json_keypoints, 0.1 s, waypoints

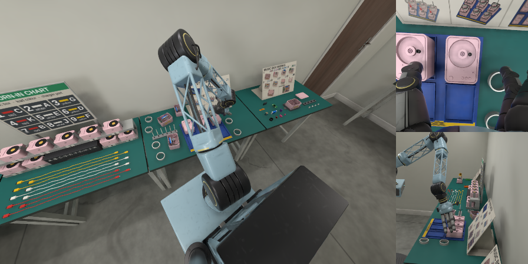R 558 -414 895, 38 -7 -92, -21 -98 -2, 152, tips 0 -92 176, 30 123 158, 0 90 178, -30 121 160. Camera 1 161 1698, 50 -34 -80, -57 -82 0
{"arm": {"points": [513.0, -406.2, 1005.9, 576.8, -329.9, 896.7, 539.9, -498.2, 893.5], "thumb": [0.0, -91.9, 176.1], "index": [30.3, 122.8, 158.1], "middle": [0.0, 89.9, 178.1], "ring": [-30.3, 121.2, 160.2]}}

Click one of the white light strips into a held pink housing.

{"arm": {"points": [535.8, -343.6, 1024.5, 602.7, -289.0, 911.8, 544.6, -429.0, 911.4], "thumb": [0.0, -77.7, 176.5], "index": [30.3, 124.4, 157.0], "middle": [0.0, 74.8, 178.4], "ring": [-30.3, 125.0, 156.6]}}
